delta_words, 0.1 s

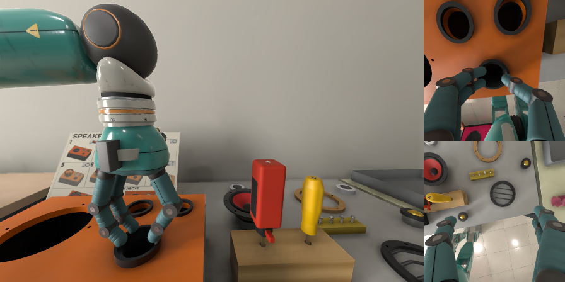R 355 -21 151, 10 95 30, 99 -7 -11, 126, tips 0 -75 146, 12 74 147, -12 74 147. L -99 153 176, 1 100 0, 99 0 -16, 25, tips 0 21 144, 12 -22 146, -12 -22 146. Base. Camera 295, 0 15 99, 100 0 0

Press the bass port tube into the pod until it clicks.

R down 1 away 1 tipaway 0i500500500m500500500 L down 9 tipaway 0 open 5t500504501i500498501m500499500 B500500500
